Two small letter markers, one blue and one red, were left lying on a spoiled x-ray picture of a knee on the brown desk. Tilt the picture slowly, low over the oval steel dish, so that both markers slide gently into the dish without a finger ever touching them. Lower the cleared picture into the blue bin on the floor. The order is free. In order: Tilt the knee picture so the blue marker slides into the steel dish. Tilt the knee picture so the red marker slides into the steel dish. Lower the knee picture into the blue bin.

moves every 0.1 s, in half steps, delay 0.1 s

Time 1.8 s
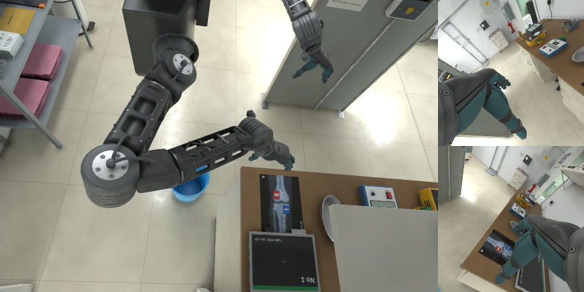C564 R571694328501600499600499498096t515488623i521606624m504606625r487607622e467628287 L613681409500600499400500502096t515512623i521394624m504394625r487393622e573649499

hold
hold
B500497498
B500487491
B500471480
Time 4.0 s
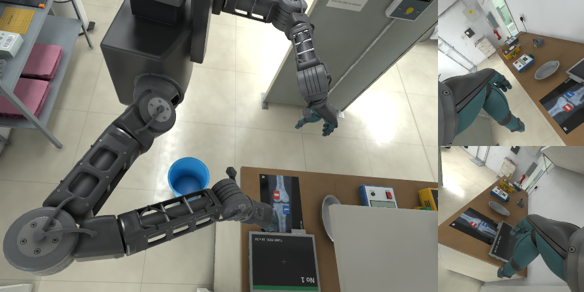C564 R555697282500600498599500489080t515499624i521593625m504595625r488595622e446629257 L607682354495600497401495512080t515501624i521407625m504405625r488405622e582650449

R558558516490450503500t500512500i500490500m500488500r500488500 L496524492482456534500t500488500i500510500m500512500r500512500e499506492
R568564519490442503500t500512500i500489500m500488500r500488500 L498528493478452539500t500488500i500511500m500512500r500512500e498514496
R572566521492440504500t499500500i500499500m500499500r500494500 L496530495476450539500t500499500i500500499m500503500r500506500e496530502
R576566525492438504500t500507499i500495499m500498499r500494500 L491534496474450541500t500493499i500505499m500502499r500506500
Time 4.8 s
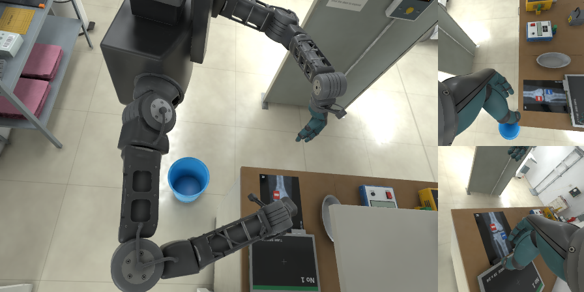C564 R586723291500599485575510566043t515517624i521574626m504575625r488575622e489659251 L602695351460575447431438463042t515482624i521425625m504425625r488425622e579669452

R602536527486444499500t501519497i500490498m500496499 L475570516457462548500t500498500i500501500m500501500
R601538515481440496500t500502500i500498500m500499500e614540551 L468590529451470548500t500493499i500504500m500503499
R594544505478438493500t499494501i500504501e602528554 L460608543448476549500t500504501i500498501m500500501
R582546494476438492500 L456618552455482544500m500499500e402604584
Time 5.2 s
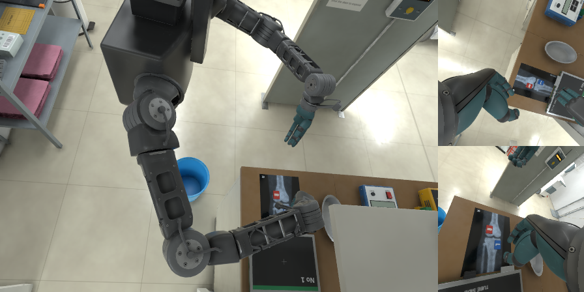C564 R607731295508597476543518589028t515528623i521569625m504573625r488575622e513668261 L597710354457539419466409474033t515476624i521429625m504428625r488425622e566690468

R571548488476440489500 L456618555465486534500
R562550484476442489500i500501500 L456620555476486525500
R558552483476444489500 L456618555485480516500
R552550484477448490500 L457614550494472511500
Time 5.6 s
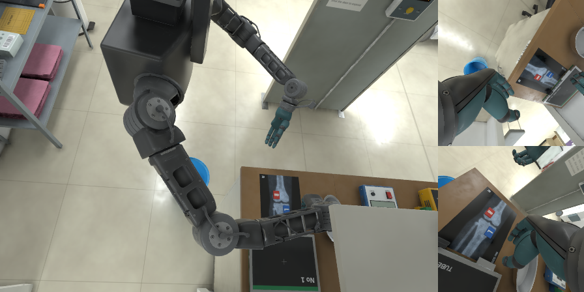C564 R622741292525591467505533594039t514520624i521574626m504574625r488575622e527672273 L588733365461510408490401493039t515480624i521426626m504426625r488425622e547704482

R546546485479452492500 L459606544500466507500
R539540484480458493500 L465592536500464503500
R532534487483464492500 L470580533503464500500
R526528489486472495500 L475564524504466498500
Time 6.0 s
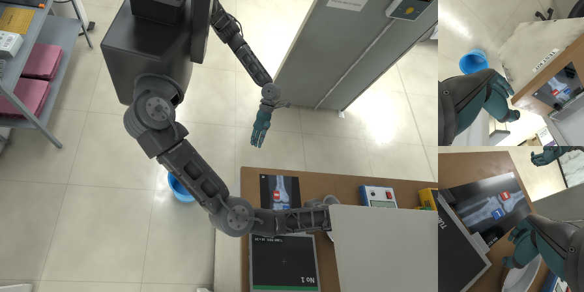C564 R631749289539585466479544587039t514520624i521574626m504574625r488575622e535674281 L582752373480507402495400494039t515480624i521426626m504426625r488425622e535708489

R522522491488478496500 L480550517504472498500
R515514494492484497500 L487532510501480498500
R508508496497490498500 L492520507501488498500
R504504498498496499500 L496508502500494500500
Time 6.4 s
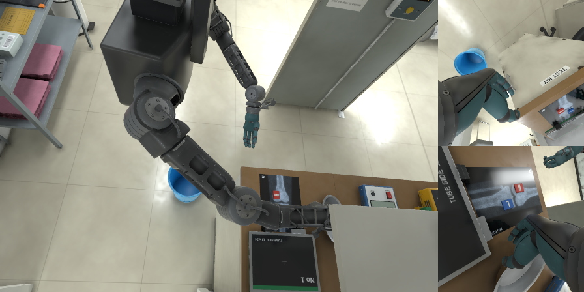C564 R635753287547581466467552579039t514520624i521574626m504574625r488575622e539675287 L579762377500509400495401491039t515480624i521426626m504426625r488425622e525710493

hold
hold
hold
hold
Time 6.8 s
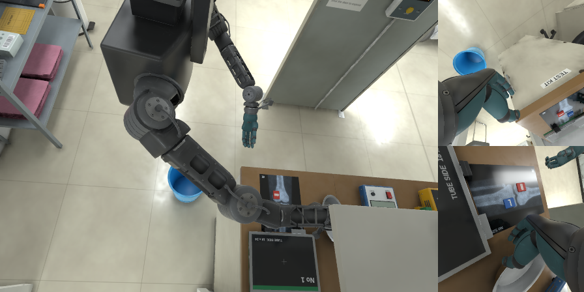C564 R636754287549581467465553578039t514520624i521574626m504574625r488575622e540675288 L578763378503509400496401491039t515480624i521426626m504426625r488425622e524710493

R498504499
R497508498
R495510496
R495510496
R497510498
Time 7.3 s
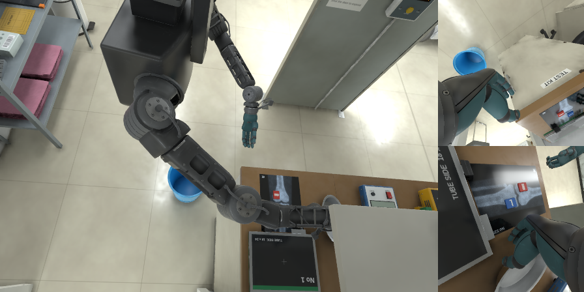C564 R635756287549581467465553578039t514520624i521574626m504574625r488575622e539676288 L578763378503509400496401491039t515480624i521426626m504426625r488425622e524710493

R498510499
R502510501
R502510501
R502508501
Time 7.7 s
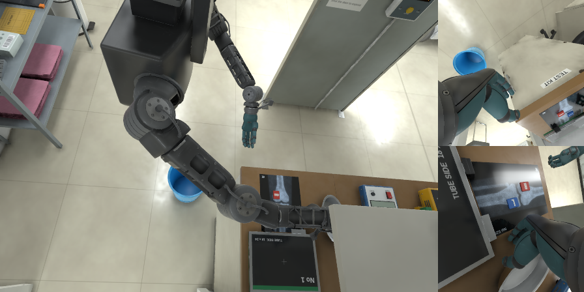C564 R635757287548581467465553578039t514520624i521573625m504574625r488575622e539677289 L578763378503509400496401491039t515480624i521426626m504426625r488425622e524710493

R500500500
hold
Ri500503500
hold
Ri500503500
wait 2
R496500502
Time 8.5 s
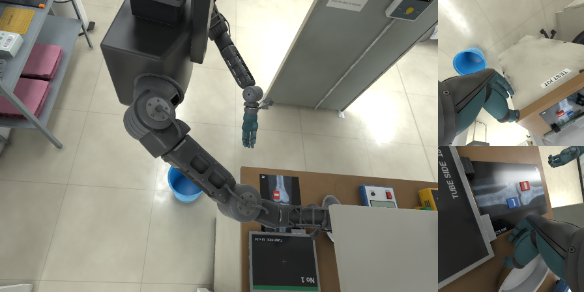C564 R635758287548581467465553578039t514520624i521573625m504574625r488575622e540677289 L578763378503509400496401491039t515480624i521426626m504426625r488425622e524710493

R493502502
R488502503
R482502507i501502501
R473502510
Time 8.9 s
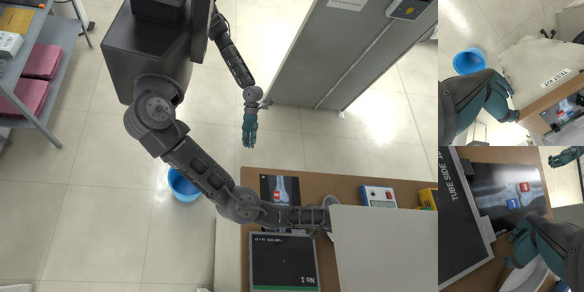C564 R634757287549581467465553578039t514520624i521574625m504574625r488575622e537677286 L578763378503509400496401491039t515480624i521426626m504426625r488425622e524710493

R467504510
R462504511
R456504512
R450504513
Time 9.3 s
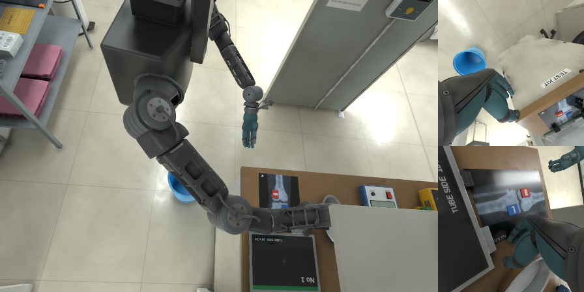C564 R628757289549581467466553578039t514520624i521572625m504574625r488575622e532678280 L578763378503509400496401491039t515480624i521426626m504426625r488425622e524710493

R449504512
R450504510i500505500
R452504511
R451504508
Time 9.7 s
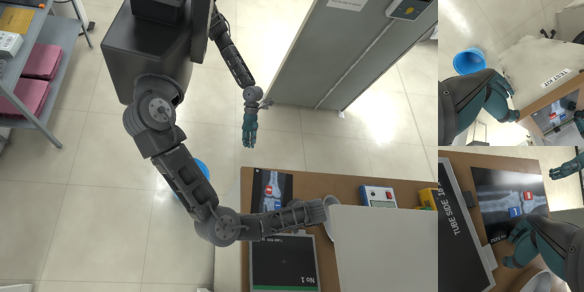C564 R618757292549581467466553578039t514520624i521572625m504574625r488575622e524678273 L578763378503509400496401491039t515480624i521426626m504426625r488425622e524710493

R451504508
R450504507i501505501
R450504507
R451504506i501505501
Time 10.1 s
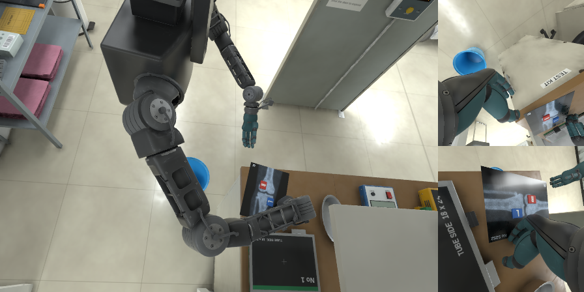C564 R608757294549581467466553578039t514520624i521573625m504574625r488575622e515677266 L578763378503509400496401491039t515480624i521426626m504426625r488425622e524710493

R454504505
R459504504i500506501
R468504503
R477504500
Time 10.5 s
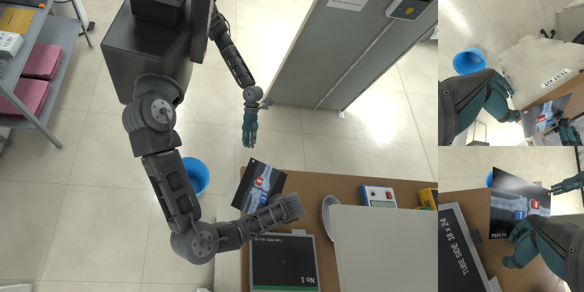C564 R599757295549581467466553578039t514520624i521573625m504574625r488575622e509676262 L578763377503509400496401491039t515480624i521426626m504426625r488425622e524710493

R484504501
Ri501505500
hold
hold
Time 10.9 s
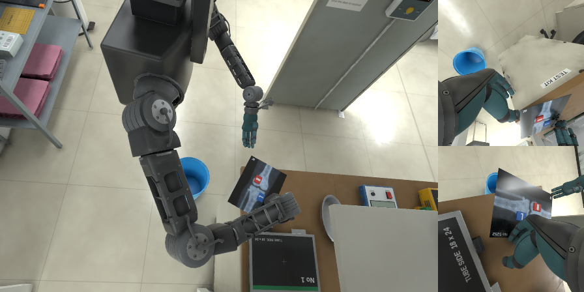C564 R597757295549581467466553578040t514520624i521574625m504574625r488575622e507675262 L578763378503509400496401491039t515480624i521426626m504426625r488425622e524710493

R500500500i501505501
R500494500
R502486501500502500500
R501478508504510498500i501502500
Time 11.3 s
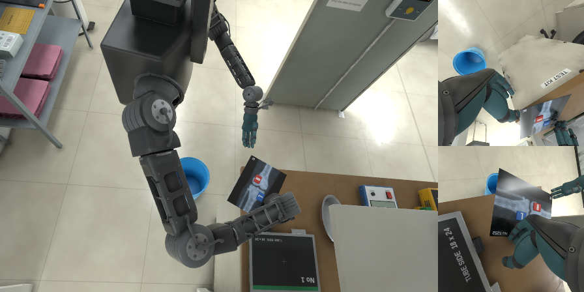C564 R597757295549581467465553578041t514520624i521577626m504574625r488575622e507675262 L578763378503509400496401491039t515480624i521426626m504426625r488425622e524710493

R501474518512522494500i500497499
R499478532522536491500i499496499
R494482541528548489500i499496499
R492482547534556488500
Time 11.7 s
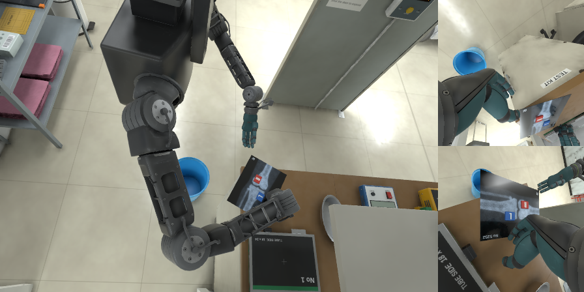C564 R596751301545583466488543590040t514520624i521575625m504574625r488575622e503675260 L578763378503509400496401491039t515480624i521426626m504426625r488425622e524710493

R490480547541560488500i500499500
R490474543544562491500
R491468536546562492500
R492464531548560493500
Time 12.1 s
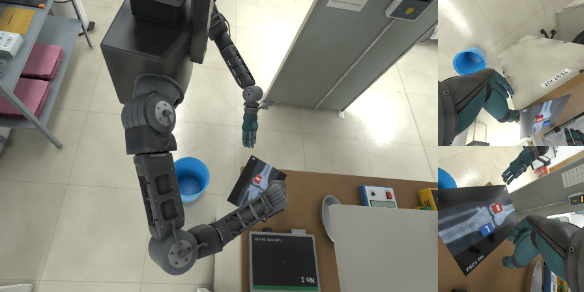C564 R594746310539588474531514594040t514520624i521574625m504574625r488575622e496675258 L578763378503509400496401491039t515480624i521426626m504426625r488425622e524710493

R489460524551560496500
R490456517552558497500
R489454512554556498500
R486452505556556499500
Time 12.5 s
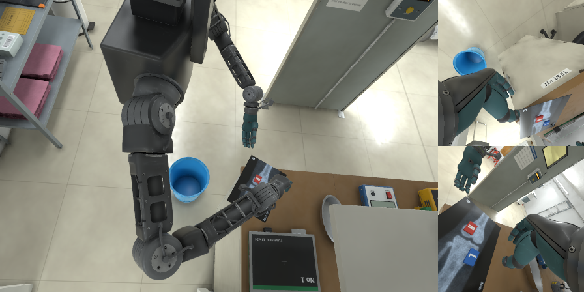C564 R592739314535593490563485576040t514520624i521574625m504574625r488575622e489674256 L578763378503509400496401491039t515480624i521426626m504426625r488425622e524710493

R484452498559554502500
R486454489559552502500
R485456484558550503500
R482460477556550505500
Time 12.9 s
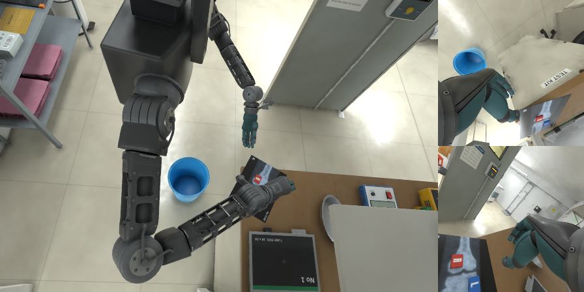C564 R589729315536592515585461537040t514520624i521574625m504574625r488575622e477672254 L578763378503509400496401491039t515480624i521426626m504426625r488425622e524710493

R480464470555548506500
R478470463555546506500
R477474458555546506500
R473482450556548509500
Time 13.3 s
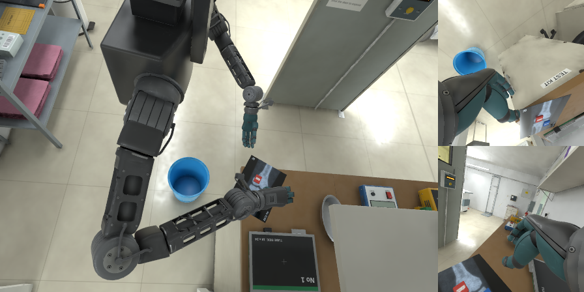C564 R585721308542582540591460486040t514520624i521574625m504574625r488575622e460676258 L578763378503509400496401491039t515480624i521426626m504426625r488425622e524710493

R467490440557550510500
R460500433559552512500
R456510429558554513500e418540563
R451520428556554515500
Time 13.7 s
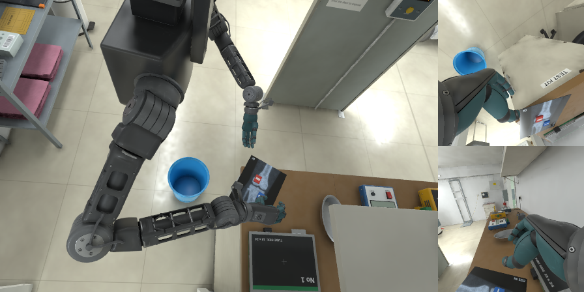C564 R577719296553566553579483442040t514520624i521574625m504574625r488575622e443684269 L578763378503509400496401491039t515480624i521426626m504426625r488425622e524710493

R447530430556552515500
R442542437558550516500
R438552446560550517500
R435560454558550519500
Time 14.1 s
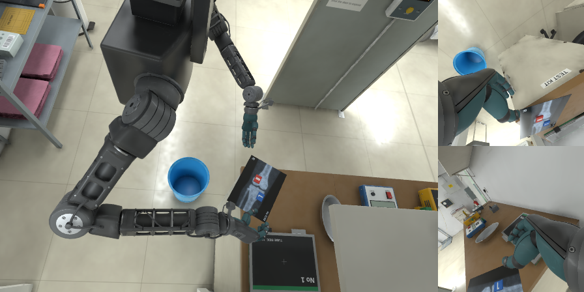C564 R567725284565551555557515419040t514520624i521574625m504574625r488575622e433688279 L578763378503509400496401491039t515480624i521426626m504426625r488425622e524710493

R432570467558548519500e458516566
R433576482561544518500e466512559
R433580500563542520500e471510556
R440584520564538518500e476512552
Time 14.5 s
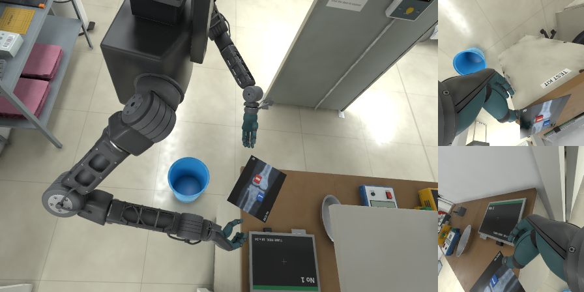C564 R552741278579536550520561424040t514520624i521574625m504574625r488575622e422692296 L578763377503509400496401491039t515480624i521426626m504426625r488425622e524710493

R448584543567534518500e484512548
R462582564568530516500e493518542
R483576587570526513500
R500566600566520509500
